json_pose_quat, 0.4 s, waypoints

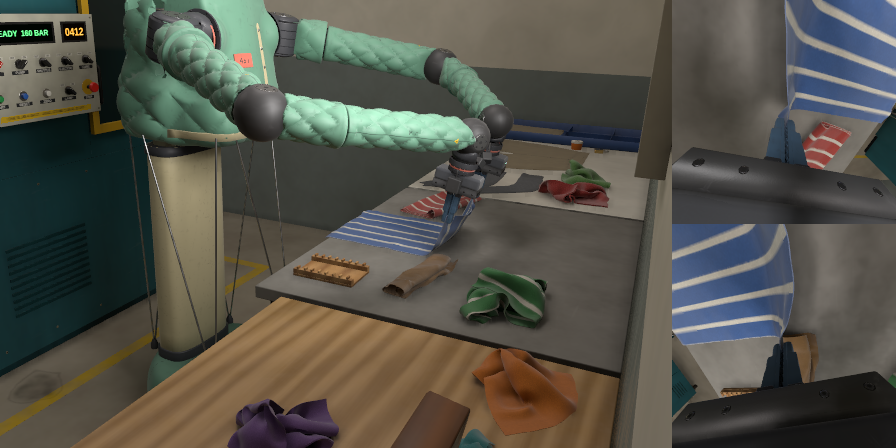R 839 -113 908, -19 -1 -98, 98 6 -19, 2. L 828 124 915, -20 6 -98, -98 -6 20, 2. Base. Camera 1350 -1549 1393, -47 82 -32, 86 51 2
{"right": {"position": [0.839, -0.113, 0.908], "rotation": [0.066, -0.682, -0.724, 0.072], "gripper": 0.002}, "left": {"position": [0.828, 0.124, 0.915], "rotation": [0.047, 0.722, -0.684, -0.094], "gripper": 0.002}, "base": [0.000, 0.000, 0.000]}

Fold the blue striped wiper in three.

{"right": {"position": [0.801, -0.116, 0.924], "rotation": [0.001, -0.685, -0.728, 0.003], "gripper": 0.000}, "left": {"position": [0.786, 0.122, 0.932], "rotation": [-0.023, 0.728, -0.685, -0.028], "gripper": 0.001}}
